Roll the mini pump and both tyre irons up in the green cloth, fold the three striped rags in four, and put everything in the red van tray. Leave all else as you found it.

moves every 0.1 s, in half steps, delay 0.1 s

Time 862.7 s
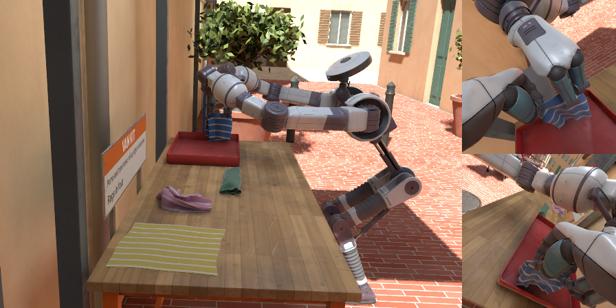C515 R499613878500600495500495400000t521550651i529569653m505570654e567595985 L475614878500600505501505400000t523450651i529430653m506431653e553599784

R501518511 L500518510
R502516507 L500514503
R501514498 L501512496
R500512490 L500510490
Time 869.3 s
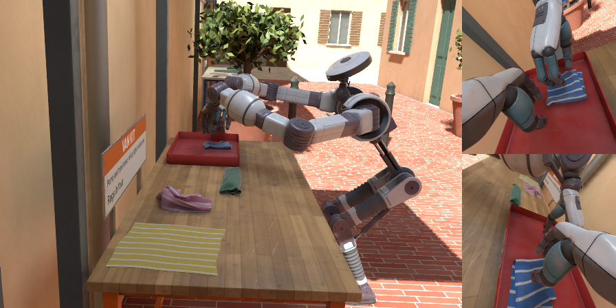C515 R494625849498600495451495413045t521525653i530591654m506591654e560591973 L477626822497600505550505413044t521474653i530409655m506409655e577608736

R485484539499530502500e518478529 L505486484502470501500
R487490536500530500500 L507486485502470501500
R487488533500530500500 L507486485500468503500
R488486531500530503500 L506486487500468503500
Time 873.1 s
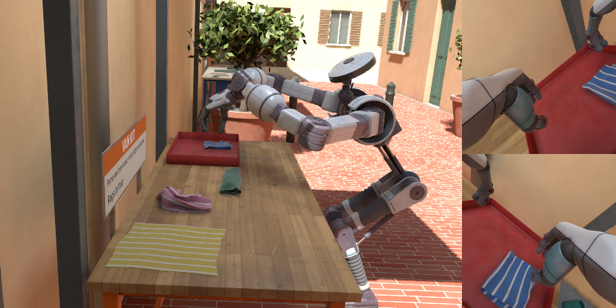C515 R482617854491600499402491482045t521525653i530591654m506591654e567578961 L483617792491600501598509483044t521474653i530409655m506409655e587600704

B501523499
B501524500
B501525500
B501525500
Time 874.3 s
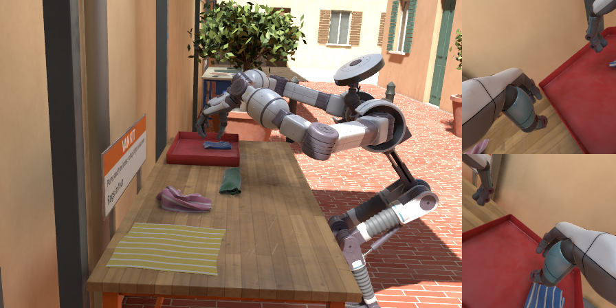C515 R482617819491600499402491483045t521525653i530591654m506591654e567578925 L482617756491600501598509483044t521474653i530409655m506409655e586600668

B501534500
B501535500
B501535500
B501535500
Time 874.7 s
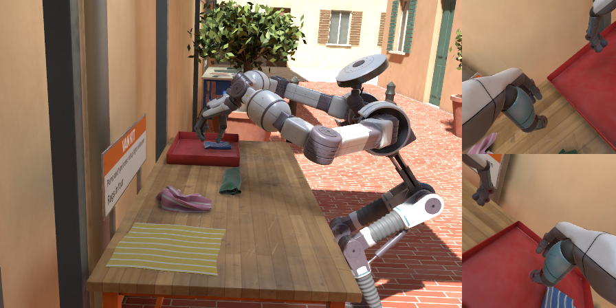C515 R482617803491600499402491483045t521525653i530591654m506591654e567578910 L482617740491600501598509483044t521474653i530409655m506409655e586600653

B501536500
B501537500
B501538500
B501538500
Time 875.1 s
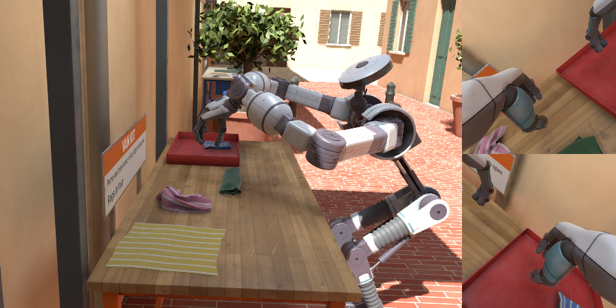C515 R482617787491600499402491483045t521525653i530591654m506591654e567578894 L482617724491600501598509483044t521474653i530409655m506409655e586600636

B501538500
B501539500
B501539499
B501540499
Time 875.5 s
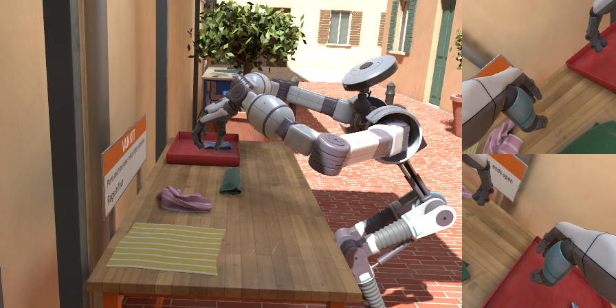C515 R482617770491600499402491483045t521525653i530591654m506591654e567578877 L482617707491600501598509483044t521474653i530409655m506409655e586600619

B501540500
B502540500
B502540500
B501541500
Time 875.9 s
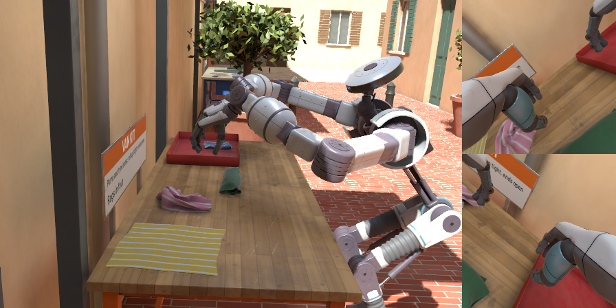C515 R481617752491600499402491483045t521525653i530591654m506591654e567578859 L481617690491600501598509483044t521474653i530409655m506409655e585600602

B501541500
B501541500
B501541500
B501541500
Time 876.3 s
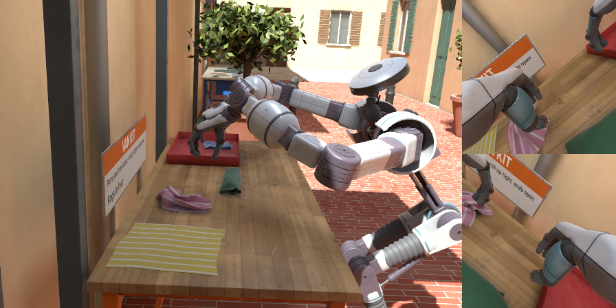C515 R481617734491600499402491483045t521525653i530591654m506591654e566578841 L481617672491600501598509483044t521474653i530409655m506409655e585600584

B501541500
B501541500
B501541499
B502541499
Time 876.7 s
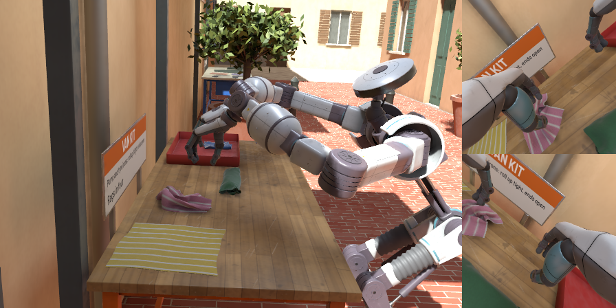C515 R481617716491600499402491483045t521525653i530591654m506591654e566578823 L481617654491600502598509483044t521474653i530409655m506409655e585600566

B502541500
B501541500
B501541500
B501540500
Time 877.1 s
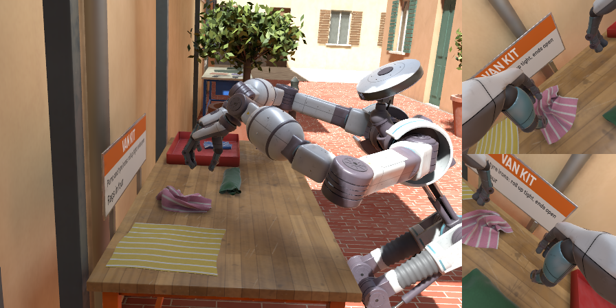C515 R481617699491600499402491483045t521525653i530591654m506591654e566578805 L480617636491600501598509482044t521474653i530409655m506409655e584600548

B501540500
B501539500
B501539500
B501539500
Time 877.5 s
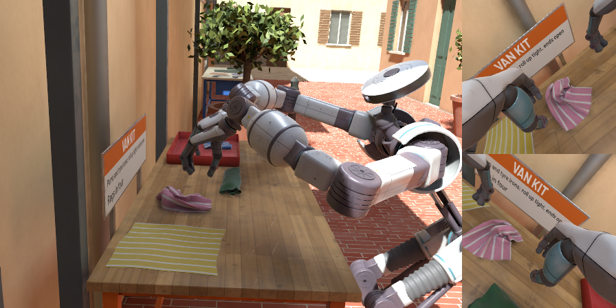C515 R480617681491600499402491483045t521525653i530591654m506591654e566578788 L480617618491600501598509482044t521474653i530409655m506409655e584600530

B501539499
B501538500
B501537500
B501536500
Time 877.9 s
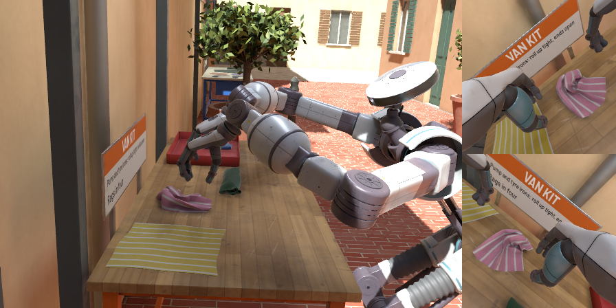C515 R480617664491600499402491483045t521525653i530591654m506591654e566578771 L480617602491600502598509482044t521474653i530409655m506409655e584600513

B501536500
B501536500
B501535500
B501534500
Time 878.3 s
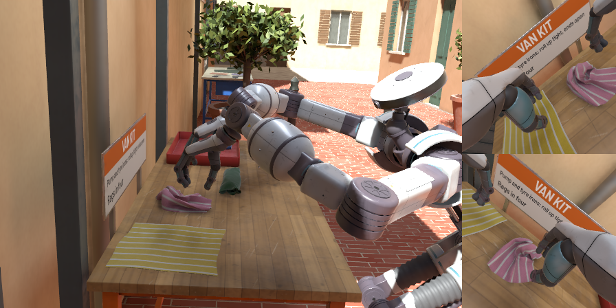C515 R480617649491600499402491483045t521525653i530591654m506591654e566578756 L480617586491600502598509482044t521474653i530409655m506409655e584600498

B501533500
B501533499
B501532499
B501531500
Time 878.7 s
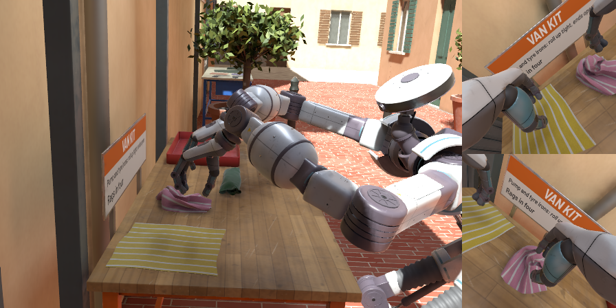C515 R480617635491600499402491483045t521525653i530591654m506591654e566578741 L479617572491600502598509482044t521474653i530409655m506409655e583600484

B501530500
B501530500
B501529500
B501527500
